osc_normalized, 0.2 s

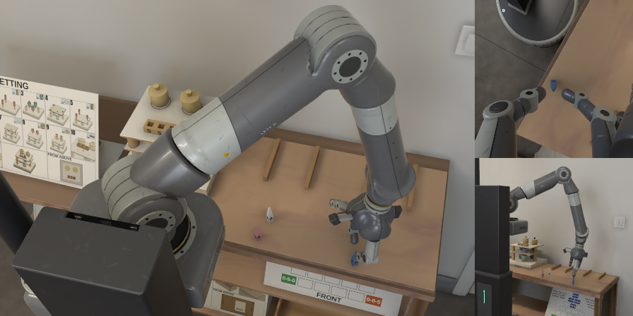R 313 -365 103, -6 13 -99, 92 40 0, 26, tips 0 -26 175, 30 125 157, 0 24 178, -30 122 159. Camera -404 -336 1302, 60 21 -77, 25 -97 -7

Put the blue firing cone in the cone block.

[0.001, 0.001, -0.122, -0.001, 0.000, 0.005, 0.66, 0.000, 0.000, 0.000, 0.000, 0.000, 0.000, 0.000, 0.000, 0.000, 0.000, 0.000, 0.000]
